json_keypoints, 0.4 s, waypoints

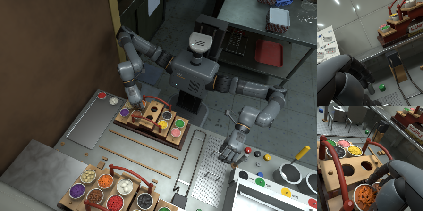R 482 -148 935, -13 10 -99, 74 68 -3, 33, tips 17 11 123, 26 78 125, 6 44 66, -13 41 59. L 551 346 980, 44 -19 -88, -89 -21 -41, 36, tips 17 -20 124, 26 -73 125, 6 -73 125, -15 -73 121. Base. Camera 980 220 1869, -49 -25 -84, -49 87 3
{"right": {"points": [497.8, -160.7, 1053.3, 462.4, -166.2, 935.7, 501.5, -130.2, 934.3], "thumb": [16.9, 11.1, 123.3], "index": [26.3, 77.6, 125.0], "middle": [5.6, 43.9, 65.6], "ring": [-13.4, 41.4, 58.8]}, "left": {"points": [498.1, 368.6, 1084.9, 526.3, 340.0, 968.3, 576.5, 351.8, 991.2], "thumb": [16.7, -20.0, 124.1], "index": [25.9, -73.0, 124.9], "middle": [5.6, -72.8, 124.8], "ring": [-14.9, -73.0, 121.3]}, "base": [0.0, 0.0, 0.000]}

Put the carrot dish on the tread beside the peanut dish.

{"right": {"points": [492.5, -162.2, 1028.5, 462.8, -162.5, 910.6, 491.3, -136.4, 909.7], "thumb": [18.0, 18.3, 122.9], "index": [25.4, 71.0, 124.2], "middle": [5.6, 43.9, 65.5], "ring": [-13.2, 41.4, 58.7]}, "left": {"points": [498.0, 368.3, 1085.0, 526.2, 339.8, 968.5, 576.3, 351.5, 991.3], "thumb": [16.8, -20.1, 124.1], "index": [25.6, -73.5, 124.9], "middle": [5.6, -72.9, 124.8], "ring": [-15.1, -72.8, 121.4]}, "base": [0.0, 0.1, 0.000]}
